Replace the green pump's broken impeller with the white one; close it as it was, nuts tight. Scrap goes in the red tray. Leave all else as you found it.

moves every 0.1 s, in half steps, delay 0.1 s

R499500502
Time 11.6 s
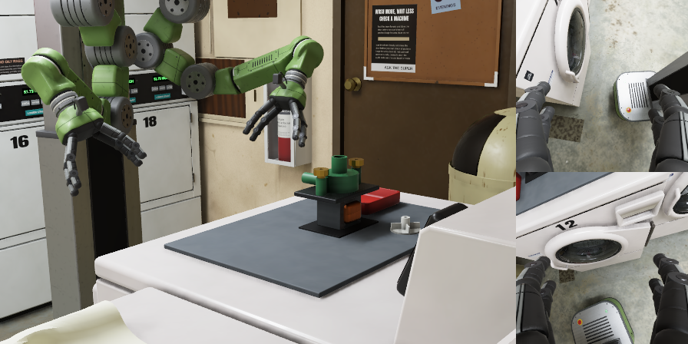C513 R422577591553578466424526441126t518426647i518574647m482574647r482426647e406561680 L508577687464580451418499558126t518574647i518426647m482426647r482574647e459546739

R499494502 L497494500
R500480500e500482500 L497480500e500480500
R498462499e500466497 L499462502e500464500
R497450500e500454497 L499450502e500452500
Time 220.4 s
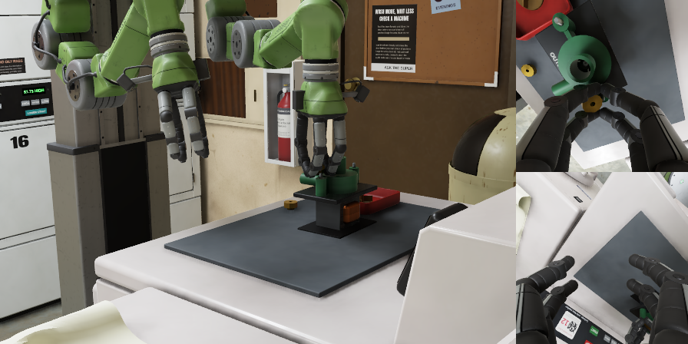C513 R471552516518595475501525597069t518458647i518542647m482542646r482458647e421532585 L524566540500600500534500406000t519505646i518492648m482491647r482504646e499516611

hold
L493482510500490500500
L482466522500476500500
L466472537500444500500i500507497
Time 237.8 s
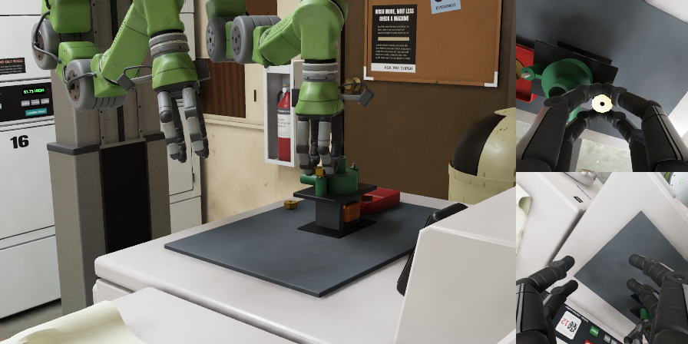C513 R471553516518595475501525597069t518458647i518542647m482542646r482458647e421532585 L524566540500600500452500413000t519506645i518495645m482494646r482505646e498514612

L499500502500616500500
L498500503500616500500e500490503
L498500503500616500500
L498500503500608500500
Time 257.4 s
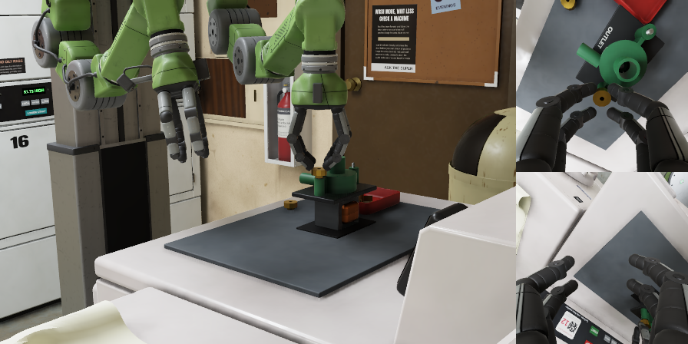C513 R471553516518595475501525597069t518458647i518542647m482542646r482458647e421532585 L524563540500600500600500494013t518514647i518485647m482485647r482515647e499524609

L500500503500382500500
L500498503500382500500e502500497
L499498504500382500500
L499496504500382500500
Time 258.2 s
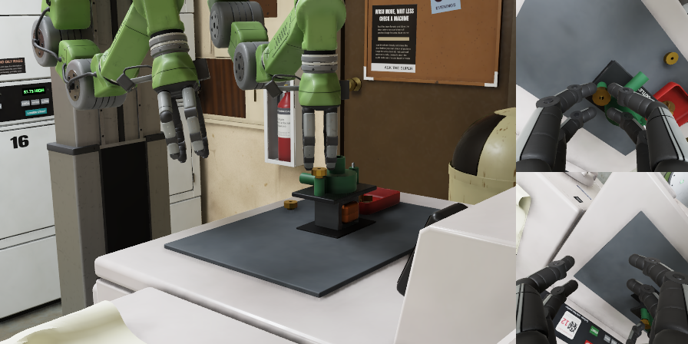C513 R471553516518595475501525597069t518458647i518542647m482542646r482458647e421532585 L524563540500600500482500598013t518514647i518485647m482485647r482515647e500527608

L500498503500382500500
L499502504500382500500
L499508504498386499500
L499514504498404499500
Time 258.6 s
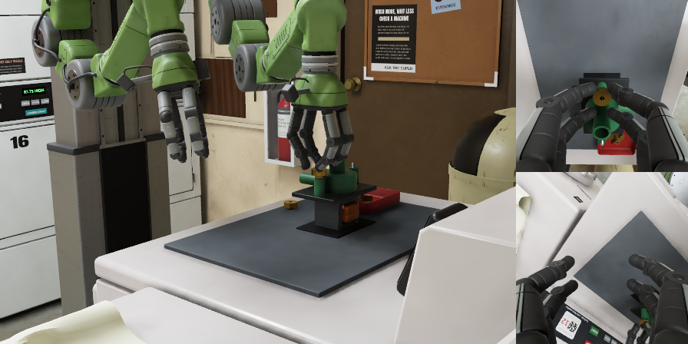C513 R471553516518595475501525597069t518458647i518542647m482542646r482458647e421532585 L524564540500600500415500553013t518514647i518485647m482485647r482515647e500528608

L499516504500430500500
L499510504500462500500
L499502504500486500500
hold
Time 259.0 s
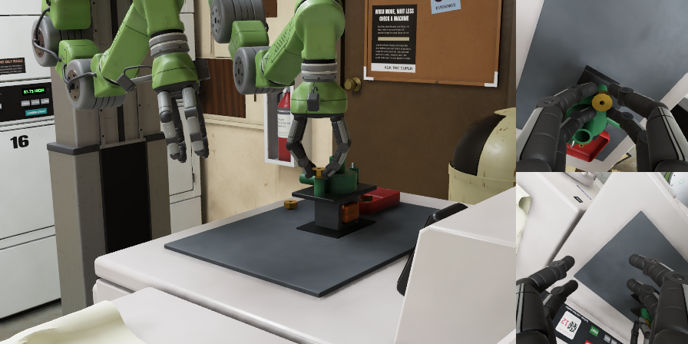C513 R471553516518595475501525597069t518458647i518542647m482542646r482458647e421532585 L524566540500600500402500522013t518514647i518485647m482485647r482515647e499529609

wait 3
Lt500495500i500505500m500505500r500495500
L499498504500502500500
L499498504500504500500t500495500i500506500m500505500r500495500
L499498504499506502500t500494500i500506500m500505500r500495500
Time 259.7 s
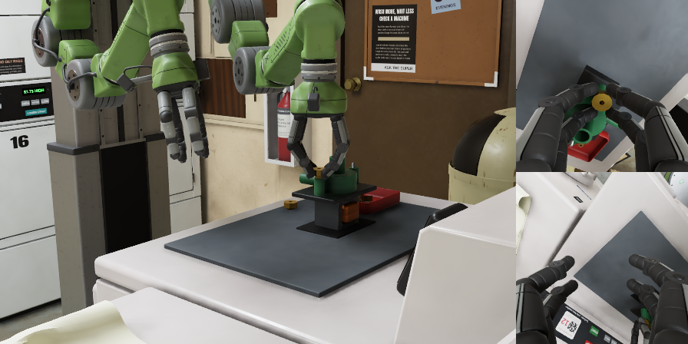C513 R471553516518595475501525597069t518458647i518542647m482542646r482458647e421532585 L524566540500600500403500522006t518511647i518488647m482488647r482512647e499529609

L499498504497508500500t500494500i500501500m500505500r500495500
L499498504498510499500m500505500r500495500
L499498504500518500500t500497498i500507497m500504498r500496498
L499498504500528500500t500494496i500513494m500509495r500491495
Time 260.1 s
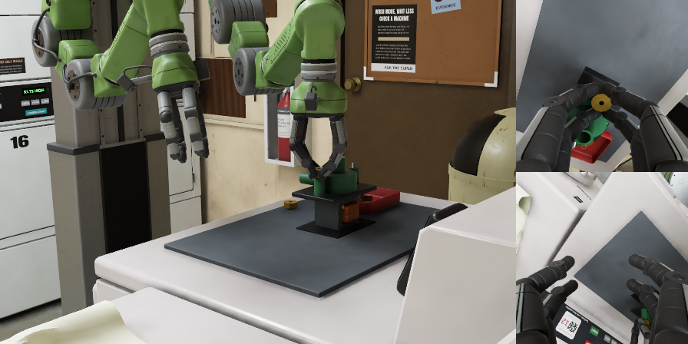C513 R471553516518595475501525597069t518458647i518542647m482542646r482458647e421532585 L524566540500600499404500528000t519506648i518490648m482492647r482508647e499530609

L500498503500546500500t500491496i500517494m500513494r500487494
L499498504500568500500t500491496i500516494m500513494r500487494
L499496504500588500500i500514494m500511495r500489495
L499496504500602500500i500511495
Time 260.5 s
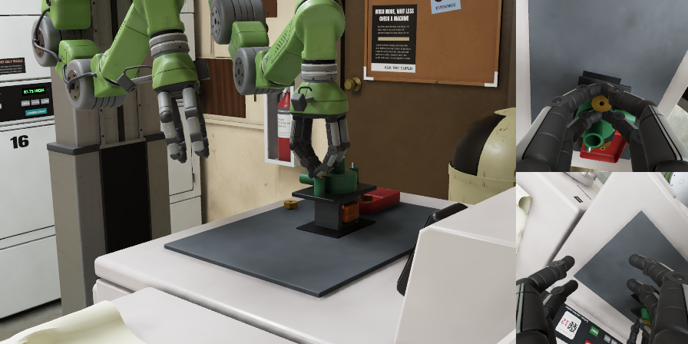C513 R471553516518595475501525597069t518458647i518542647m482542646r482458647e421532585 L524566540500600500418500557000t519502645i518496646m482497645r482504645e499529609

L499498504500608500500t499493497i500513494m500510495r500489495
L499498504500610500500t499492496i500515493m500512494r500488494
L499498504500610500500t499491496i500517492m500513494r500486493
L499496504500610500500i500517491m500513493
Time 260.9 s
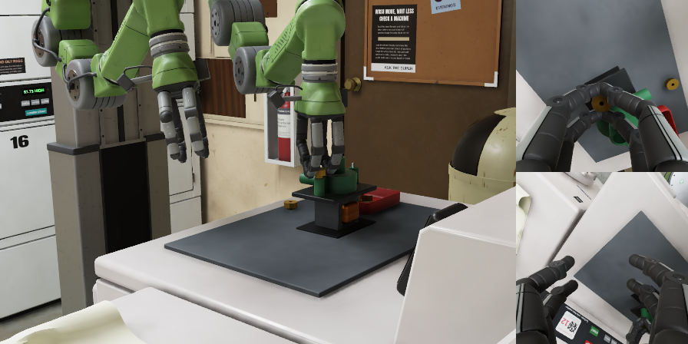C513 R471553516518595475501525597069t518458647i518542647m482542646r482458647e421532585 L524566540500600500479500598000t519501645i518495647m482497645r482504645e499529609

L499496504500610500500
L499498504500610500500t499493496i500516492m500512494r500487494
L498498506500610500500
L498498506500612500500r500487494
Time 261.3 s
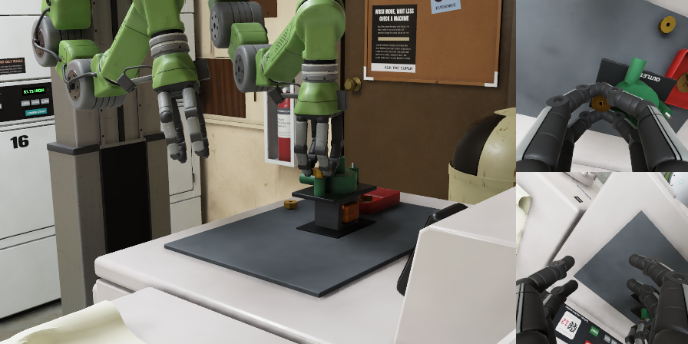C513 R471553516518595475501525597069t518458647i518542647m482542646r482458647e421532585 L524566540500600500555500584000t519501645i518495647m482497645r482504646e499528609

L499498504500612500500t499492496r500487493
L499498504500610500500i500517492m500513494r500486493
L499498504500610500500
L499498504500610500500i500516492m500512494
